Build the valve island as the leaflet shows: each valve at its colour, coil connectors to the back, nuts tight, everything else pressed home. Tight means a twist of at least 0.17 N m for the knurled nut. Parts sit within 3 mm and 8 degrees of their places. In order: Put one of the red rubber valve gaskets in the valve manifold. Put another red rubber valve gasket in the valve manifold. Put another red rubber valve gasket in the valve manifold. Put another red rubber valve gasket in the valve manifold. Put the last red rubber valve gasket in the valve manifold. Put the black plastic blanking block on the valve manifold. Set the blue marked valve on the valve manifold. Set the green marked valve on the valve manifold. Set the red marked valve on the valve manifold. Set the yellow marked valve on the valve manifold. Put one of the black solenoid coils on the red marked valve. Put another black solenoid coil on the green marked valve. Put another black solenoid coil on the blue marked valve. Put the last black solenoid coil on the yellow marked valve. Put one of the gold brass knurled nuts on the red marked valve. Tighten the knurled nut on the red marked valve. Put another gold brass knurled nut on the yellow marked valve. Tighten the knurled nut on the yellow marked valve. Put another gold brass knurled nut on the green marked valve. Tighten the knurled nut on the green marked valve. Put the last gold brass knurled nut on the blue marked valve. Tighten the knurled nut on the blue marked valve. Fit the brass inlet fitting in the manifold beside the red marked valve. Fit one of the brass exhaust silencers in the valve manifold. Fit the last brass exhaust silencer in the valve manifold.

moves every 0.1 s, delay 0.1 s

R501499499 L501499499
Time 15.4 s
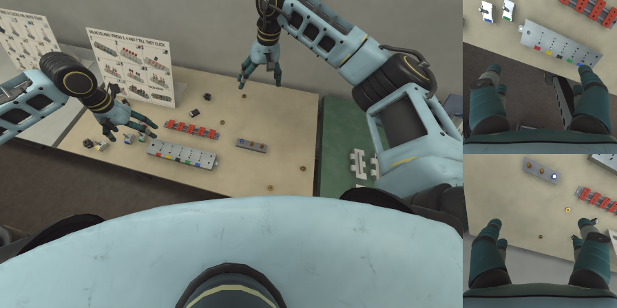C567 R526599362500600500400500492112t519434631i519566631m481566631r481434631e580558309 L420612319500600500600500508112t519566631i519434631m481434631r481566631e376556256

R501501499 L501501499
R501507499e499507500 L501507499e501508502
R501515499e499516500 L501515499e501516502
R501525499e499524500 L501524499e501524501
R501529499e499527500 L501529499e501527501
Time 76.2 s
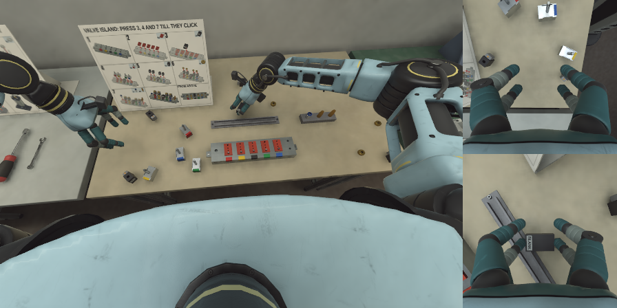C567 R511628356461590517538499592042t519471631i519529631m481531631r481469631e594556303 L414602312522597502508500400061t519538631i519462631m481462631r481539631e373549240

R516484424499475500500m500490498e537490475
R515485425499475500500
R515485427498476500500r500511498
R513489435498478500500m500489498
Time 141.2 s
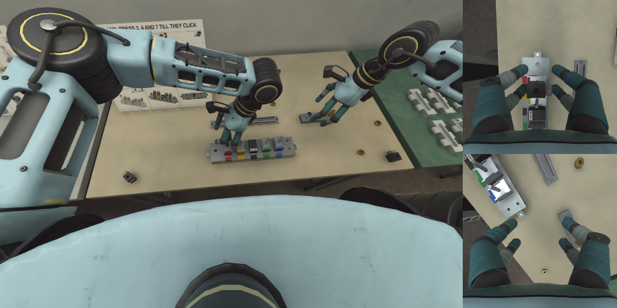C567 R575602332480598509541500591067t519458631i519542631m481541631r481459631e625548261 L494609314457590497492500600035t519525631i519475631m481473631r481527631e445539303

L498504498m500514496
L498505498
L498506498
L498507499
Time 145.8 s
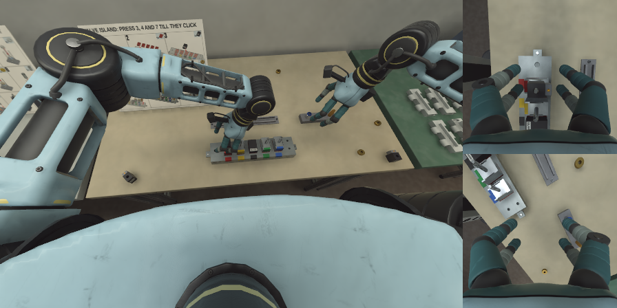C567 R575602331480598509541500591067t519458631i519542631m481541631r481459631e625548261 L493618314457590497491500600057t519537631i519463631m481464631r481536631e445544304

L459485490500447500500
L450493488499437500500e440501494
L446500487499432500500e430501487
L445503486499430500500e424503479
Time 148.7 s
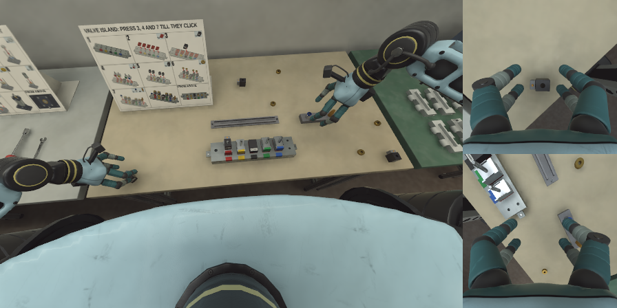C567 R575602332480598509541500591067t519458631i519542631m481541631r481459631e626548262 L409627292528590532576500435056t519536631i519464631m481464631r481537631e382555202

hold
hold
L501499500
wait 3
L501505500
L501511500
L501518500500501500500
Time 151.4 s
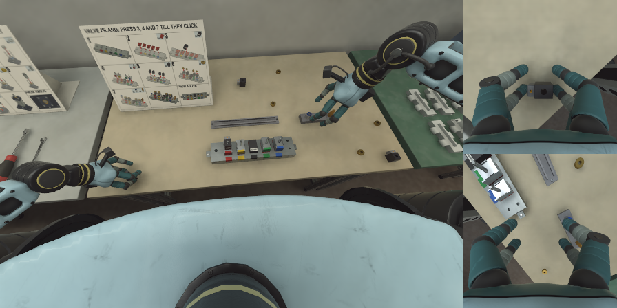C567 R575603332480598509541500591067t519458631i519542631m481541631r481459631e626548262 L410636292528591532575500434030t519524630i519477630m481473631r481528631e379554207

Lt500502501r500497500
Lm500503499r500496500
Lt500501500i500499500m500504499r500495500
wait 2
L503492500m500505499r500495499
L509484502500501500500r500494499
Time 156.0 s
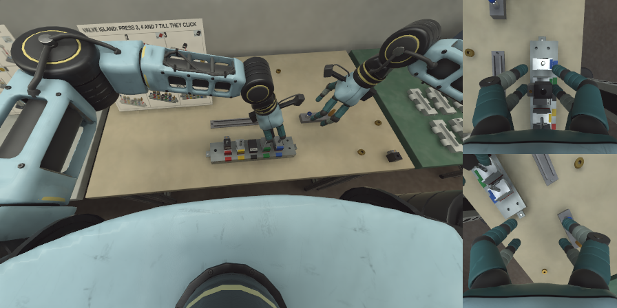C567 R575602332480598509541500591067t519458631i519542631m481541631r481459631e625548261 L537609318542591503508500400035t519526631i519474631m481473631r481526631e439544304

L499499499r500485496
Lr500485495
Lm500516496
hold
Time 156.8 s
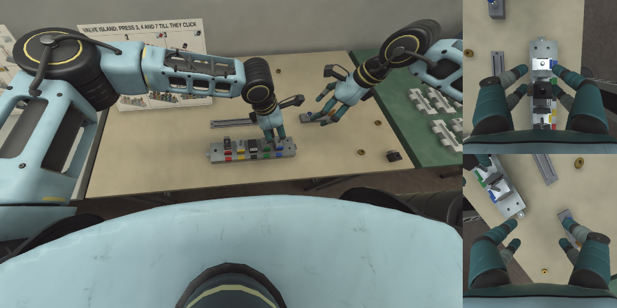C567 R575602332480598509541500591067t519458631i519542631m481541631r481459631e625548261 L537610318542591502507500400035t519526631i519474631m481473632r481526631e440545304

L499507499r500485496
L499507499m500517495
L499507499
L499506499r500484496
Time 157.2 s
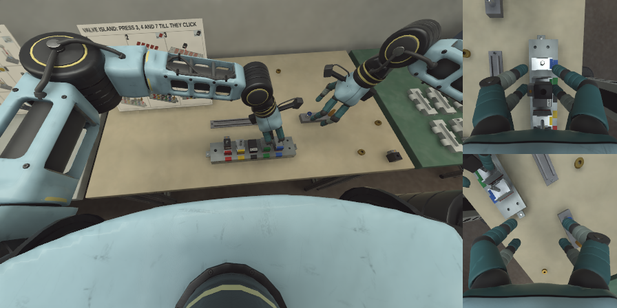C567 R575602332480598509541500591067t519458631i519542631m481541631r481459631e625548261 L537612318542591502506500400035t519526631i519474631m481473632r481526631e440546304

L499507499m500518494
L499507499
L499507499
L499507499
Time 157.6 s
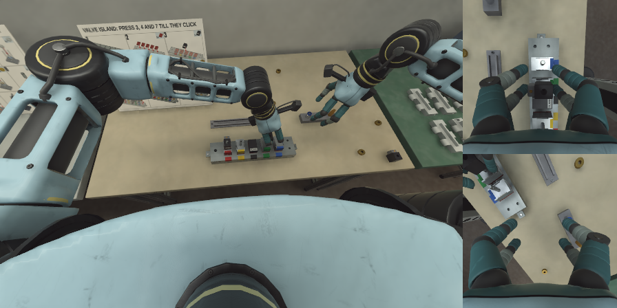C567 R575602332480598509541500591067t519458631i519542631m481541631r481459631e625548261 L537615318542591502506500400035t519526631i519474631m481474631r481527631e440547304

L499506499r500483496
L499506499r500482495
L499506498
L499507498
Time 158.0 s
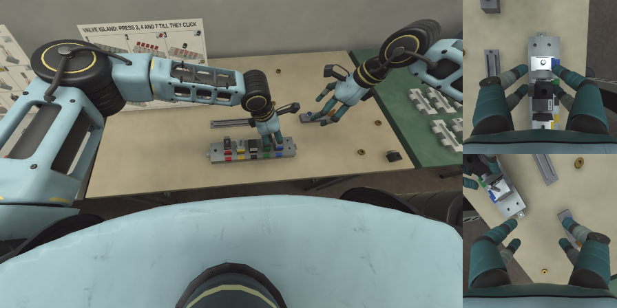C567 R575602332480598509541500591067t519458631i519542631m481541631r481459631e625548261 L537617318542591502506500400035t519526631i519474631m481474631r481527631e440549304

L499507498r500481495e503501500
L499507499
L499506499
L499505499r500481495
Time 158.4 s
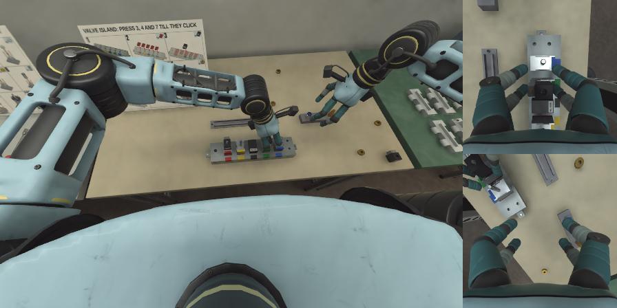C567 R575602332480598509541500591067t519458631i519542631m481541631r481459631e625548261 L537620318542591502506500400035t519526631i519474631m481474631r481527631e441549304

hold
L499501499r500480495
Lr500480494
Lm500518495
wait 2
L499499499t500511500i500489500m500507497r500492497
Lm500505498r500494497
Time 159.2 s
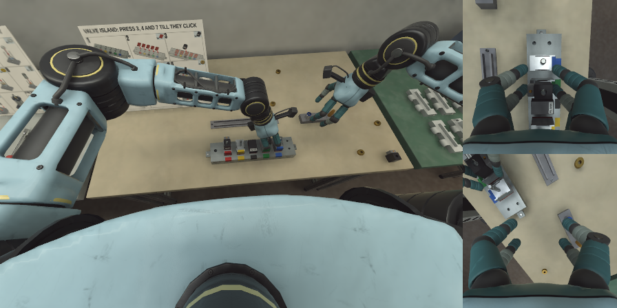C567 R575602332480598509541500591067t519458631i519542631m481541631r481459631e625548261 L537621318542591502506500400036t519526631i519474631m481474631r481526631e441550304

Li500490500m500503498r500496498
Lt500504500m500501499r500498499
Lm500500499r500499499
Lm500498499r500501499
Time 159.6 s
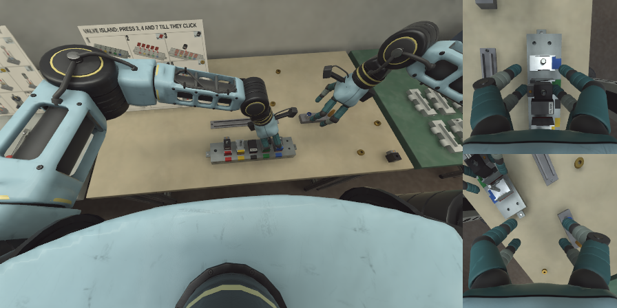C567 R575602332480598509541500591067t519458631i519542631m481541631r481459631e625548261 L537621318542591502506500400056t519536631i519464631m481472630r481527630e441550304

Lm500497500r500503500
Lm500496500r500504500
R500500499500501500500t500505500i500495500m500496500r500505500 L499497499m500494501r500507501
R506500497500506501500 L499490499m500494501r500507501
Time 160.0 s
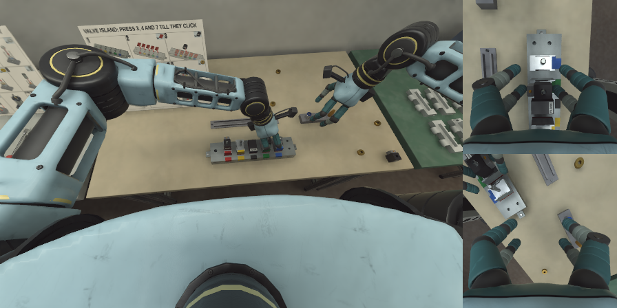C567 R575602332480598509541500591067t519458631i519542631m481541631r481459631e625548261 L537621318542591502506500400058t519537631i519463631m481469630r481529630e441550304

R514502494500513501500t500505500m500496500 L496481499r500506501
R529504490501526502500t500503500i500496500m500496500r500504500 L480474498500500501500
R542506485502538502500t500506499i500490499m500490499r500510499 L460471496500500502500
R553508482503549502500t500501500i500499500m500499500r500501500e504511446 L439475495500501503500e448480493
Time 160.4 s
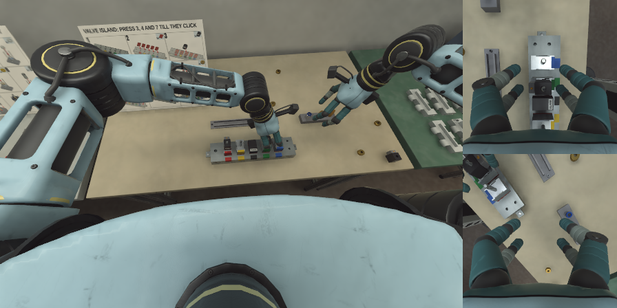C567 R580603330480597513556500583056t519464631i519536631m481536631r481464631e626548253 L534615318542591503506500400058t519537631i519463631m481464631r481536631e436546304

R558508480503554502500t500499500 L426482494500501504500e436481486
R561509479504557502500 L418488494499501505500e433485480
R562511479504558502500 L416490494499500505500e431489473
R563511479505558501500 L415491495499500505500e433492467
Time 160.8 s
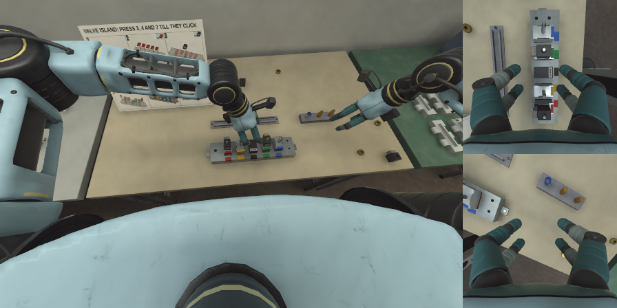C567 R596606326487596524589500546054t519465631i519535631m481535631r481465631e627551239 L516610317539592503506501400058t519537631i519463631m481464631r481537631e421542301

R563510480505558500500 L415492494499500505500e435496461
R563510480505558499500 L415492494499500505500e438498455
R563510480504558498500 L415492494499500505500e443499450
R563510480504558497500 L415492494499500506500e448500446
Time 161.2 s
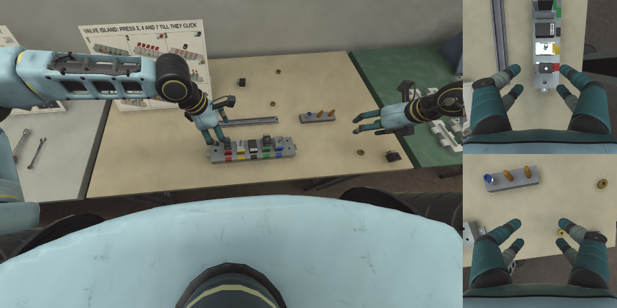C567 R619610319506595532597501478055t519464631i519536631m481536631r481465631e624554224 L486607316535594503506501400058t519537631i519463631m481464631r481537631e394540286

R564510481504558496500 L415492494498500506500e453503443
R564511481504559495500 L415493493498500506500e460504441
R563512482503558495500 L414492494498500505500e466506440
R561516483502556495500 L414492494499500505500
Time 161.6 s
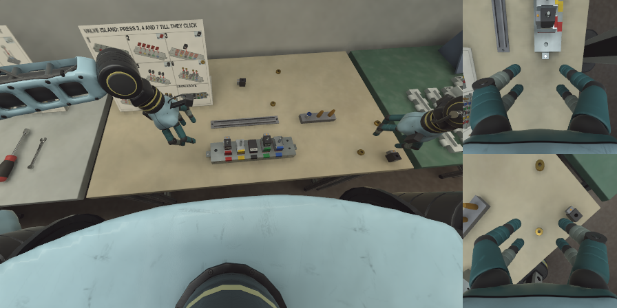C567 R637613314525593526571501430055t519464631i519536631m481536631r481465631e623554223 L463604315531595503506501400058t519537631i519463631m481464631r481537631e383541272

R557520484501552495500 L415492494499501505500
R546526487501543495500 L417493494499500506500
R534529491500531495500 L420493494499500506500
R520526495500519497500 L428495495499500505500
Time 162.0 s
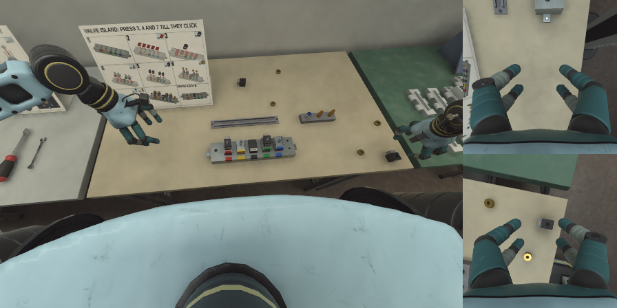C567 R655619308539592509522500402055t519464631i519536631m481536631r481465631e625554229 L437602314527596502506501400058t519537631i519463631m481464631r481537631e375544253

R510521497 L439498495499500504500
L456502496
L472505497
L485505498
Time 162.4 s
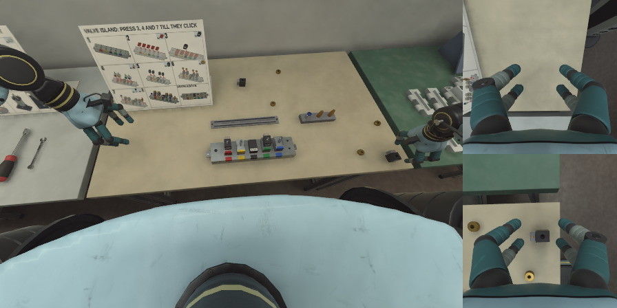C567 R661626307542591502505500400055t519464631i519536631m481536631r481465631e626553233 L417601313523597502506500400058t519537631i519463631m481464631r481537631e373546242

L493504498
hold
L499501499500500501500
hold
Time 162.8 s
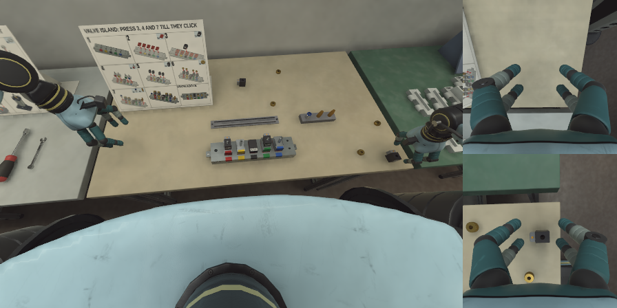C567 R661627307542591502505500400055t519464631i519536631m481536631r481465631e626553234 L413602313522597502506500400058t519537631i519463631m481464631r481537631e372547241

hold
hold
hold
R500500499
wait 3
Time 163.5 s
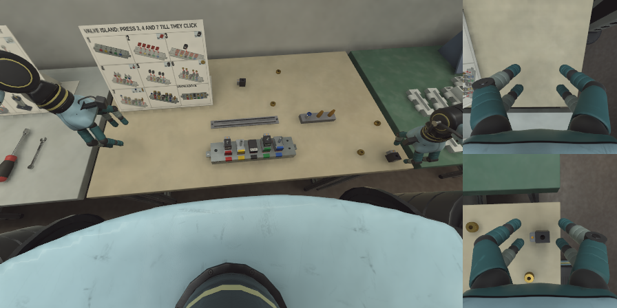C567 R661627307542591502505500400055t519464631i519536631m481536631r481465631e626553234 L413602313521598501506500400058t519537631i519463631m481464631r481537631e373547241

R501504499500498499500
R503510500500497499500e500502501
R504518500e500504503
R503522500501498500500e501503508
R502521500e501501508
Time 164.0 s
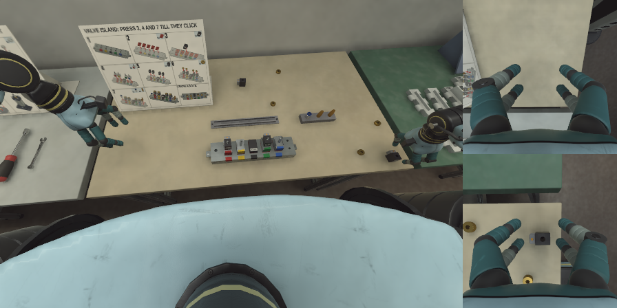C567 R662630307543590503508499400055t519464631i519536631m481536631r481465631e626554235 L413602313521598502506500400058t519537631i519463631m481464631r481537631e373547241

R501516499 L500500499
R500509498
hold
hold
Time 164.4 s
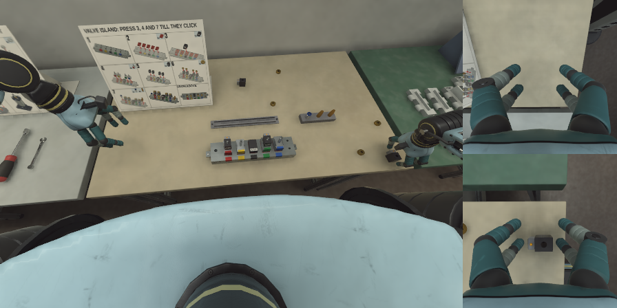C567 R662635307543590504508500400055t519464631i519536631m481536631r481465631e627553236 L413602313521598502506500400058t519537631i519463631m481464631r481537631e372547241

hold
hold
Rt500510500i500490500m500490500r500505500
hold
Rt500505500i500495500m500495500r500505500
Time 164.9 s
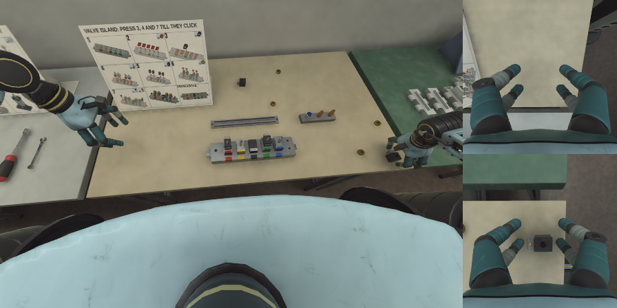C567 R662636307543590504509500400047t519469631i519532631m481532632r481466631e627553236 L413602313521598501506500400058t519537631i519463631m481464631r481537631e372547241

Rt500503500i500496500m500496500r500505500
Rt500502500r500505500
Rt500501500r500501500
Rt500503499i500494498m500493498r500506498
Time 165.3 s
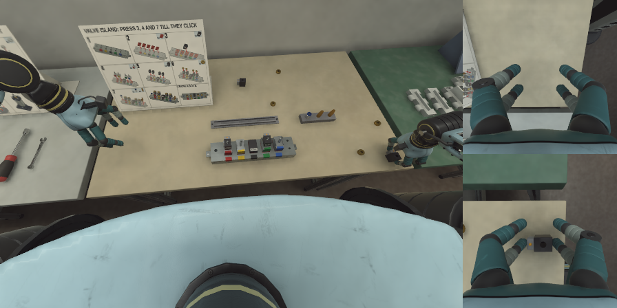C567 R662636307543590504509500400037t519474631i519527631m481527632r481471631e627553236 L413602313521598502506500400058t519537631i519463631m481464631r481537631e373547241

Rt500506499i500489497m500488497r500511498
Rt500507498i500489497m500487496r500512497
Rt500498501i500503501m500499500r500503500
Rr500503500
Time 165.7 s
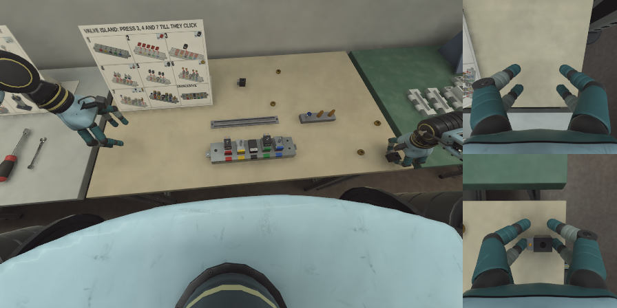C567 R662636307543590504509500400022t519480630i519517629m481526631r481472631e627553236 L413602313521598501506500400058t519537631i519463631m481464631r481537631e372547241

Rr500504500
Rr500505500
Rr500505500
Rm500497499r500506500
R498495499
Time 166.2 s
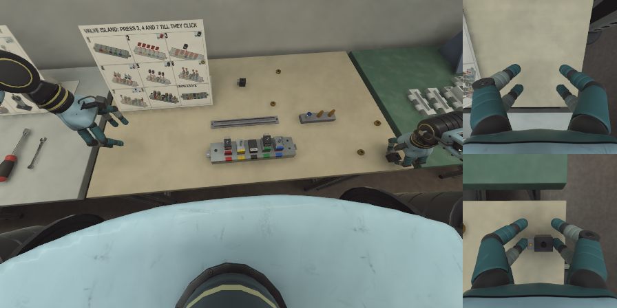C567 R662636307543590504509500400034t519474631i519525631m481528632r481473632e627553236 L413602313521598502506500400058t519537631i519463631m481464631r481537631e373547241

R495487500m500496499r500506499
R481480501m500495499
R460476503m500494499
R439475505e499502496
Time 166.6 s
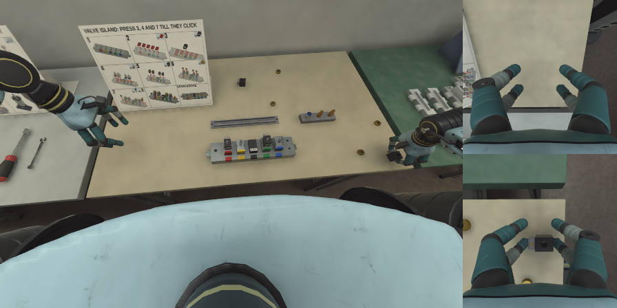C567 R659632307543590504509500400035t519474631i519525631m481528631r481474632e626553235 L413602313521598501506500400058t519537631i519463631m481464631r481537631e372547241

R426477506m500493499r500506498
R419478507
R416480507m500492499
R415481507
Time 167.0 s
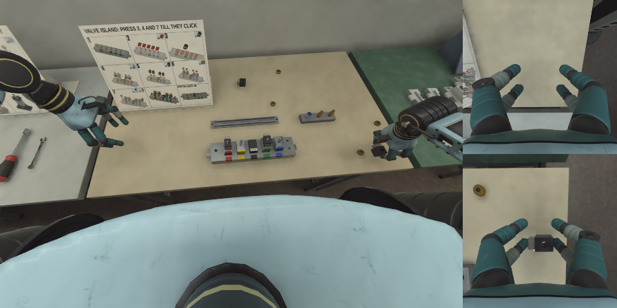C567 R634624310543590504509501400035t519474631i519525631m481528631r481474631e627553236 L413603313521598501506500400058t519537631i519463631m481464631r481537631e373547242

R415481506m500492498
R415481506m500491498r500507498
R415481506
R415480507
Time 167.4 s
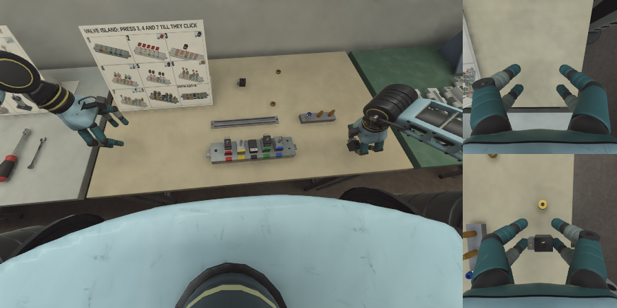C567 R611619313543590505509501400035t519474631i519525631m481527631r481473631e627551245 L413603313521598501506500400058t519537631i519463631m481464631r481537631e373547241

R415481507m500491498r500508498
R415480507499501501500e473483581 Le500501500
R414481506m500490498
R416480506r500509498
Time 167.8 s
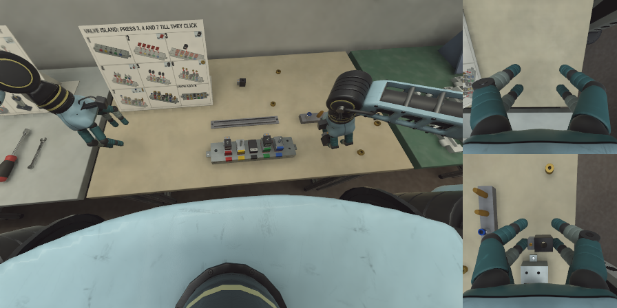C567 R584613315543590504508501400035t519474631i519525631m481527631r481473631e624548268 L413603313521598502506500400058t519537631i519463631m481464631r481537631e373547241

R417481506
R423484505
R432490504r500510498e448490551
R449498502m500489497
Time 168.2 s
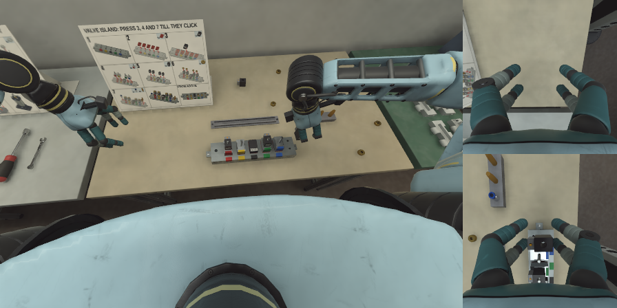C567 R560607318543590504508500400035t519474631i519525631m481527631r481473631e610543291 L414603313521598501506500400058t519537631i519463631m481464631r481537631e373547241

R469506501
R486509500
Rr500511498
hold
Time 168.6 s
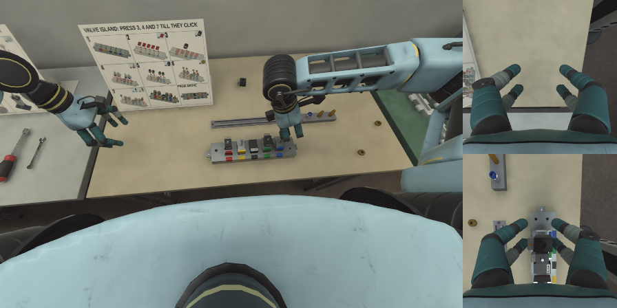C567 R549609318543590503508500400035t519474631i519525631m481526631r481473631e599542301 L414602313522598502506500400058t519537631i519463631m481464631r481537631e373547241

Rr500512498
Rm500489497 L501499499
hold
Rr500513497
Rm500488497
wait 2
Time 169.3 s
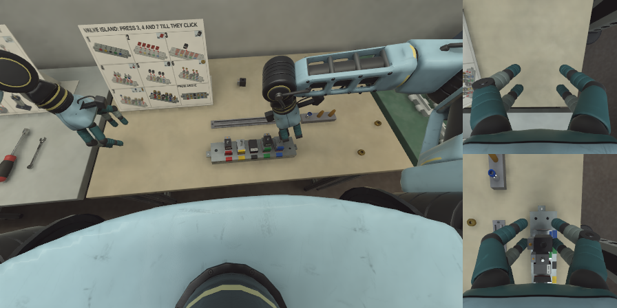C567 R549609319543590503508500400035t519474631i519525631m481526631r481473632e599542301 L414602313522598502506500400058t519537631i519463631m481464631r481537631e373547241

Rr500514497
hold
R501500499r500514496
Rm500487497r500514496
hold
Rr500514496
hold
Rm500486497r500515496
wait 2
R502501499m500485496
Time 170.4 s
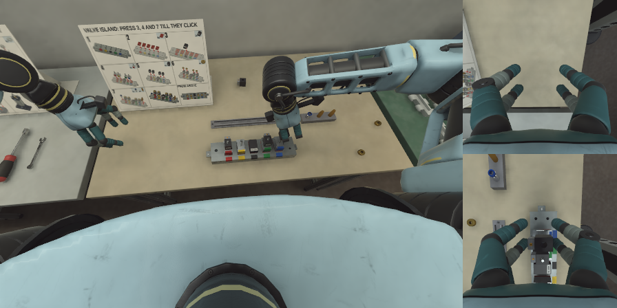C567 R549609319543590503508500400035t519474631i519525631m481527631r481474631e599542301 L414602313522598502506500400058t519537631i519463631m481464631r481537631e373547241

R502503500500501500500
R502506499
R501507499
R501507499m500484496r500515495
R501507499
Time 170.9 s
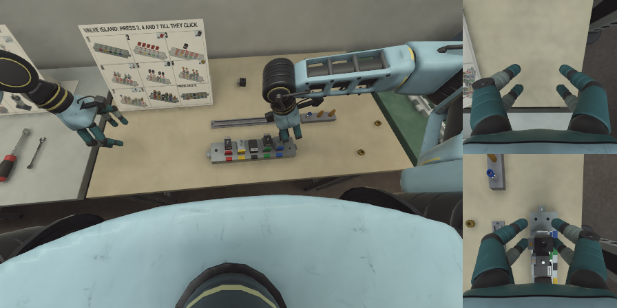C567 R550611319543590503507500400035t519474631i519525631m481527631r481474631e599543301 L414602313522598502506500400058t519537631i519463631m481464631r481537631e373547241

R501507499m500484495r500516495
R501507499
R501507499m500483495
R500507499
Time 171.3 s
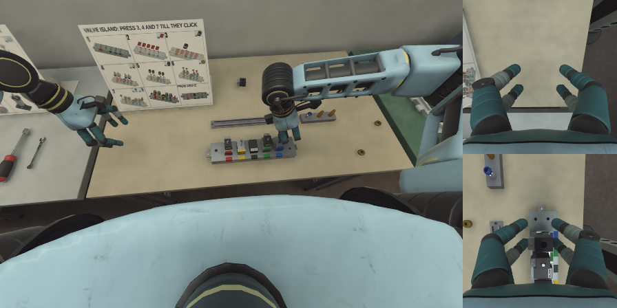C567 R550613319543590503507500400035t519474631i519525631m481527631r481474631e599544301 L414602313522598502506500400058t519537631i519463631m481464631r481537631e373547241

R500507499
R500507499
R501507499
R501507499m500482495
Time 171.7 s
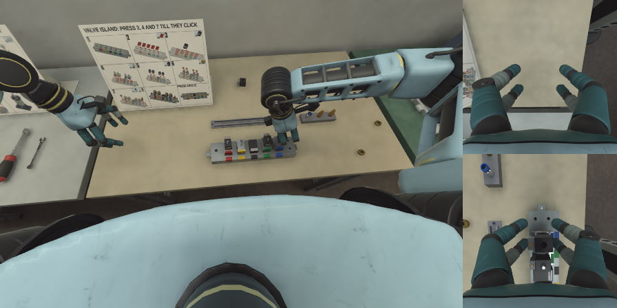C567 R550615319543590503507500400035t519474631i519525631m481527631r481474631e598545301 L414602313522598502506500400058t519537631i519463631m481464631r481537631e373547241

R501507499
R501507499
R501507499r500517496
R501507499
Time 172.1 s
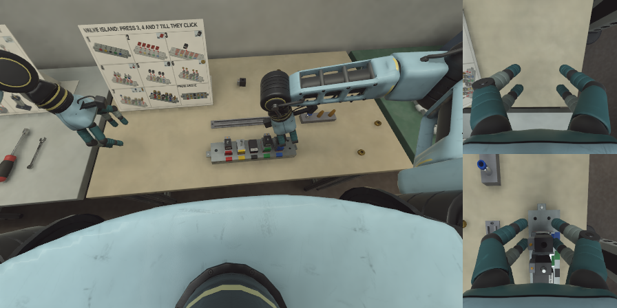C567 R550618319543590503507500400035t519474631i519525631m481527631r481474631e598546302 L414602313522598502506500400058t519537631i519463631m481464631r481537631e373547241

R500507499
R500505499m500481494
R500503499r500517495
hold
